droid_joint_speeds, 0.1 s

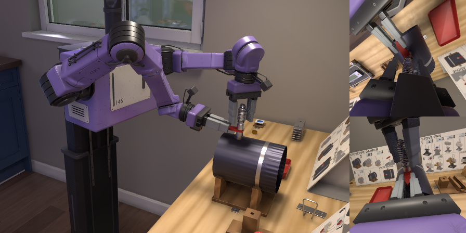R joints 127 -6 55 122 -2 101 107, 469 85 232, 96 24 -17, 24 -97 0, 17. L joints 93 29 106 90 -35 -137 -98, 513 96 269, 0 0 -100, 51 86 0, 52. Torso joints 758. Base. Camera 983 -859 686, -56 74 -37, 79 62 3

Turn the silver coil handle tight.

[0.04, 0.00, 0.03, 0.05, 0.02, 0.04, -0.01, 0.55, 0.26, -0.04, -0.08, -0.10, 0.28, -0.10, 0.08, 0.45, 0.001, 0.000, 0.000, 0.00]
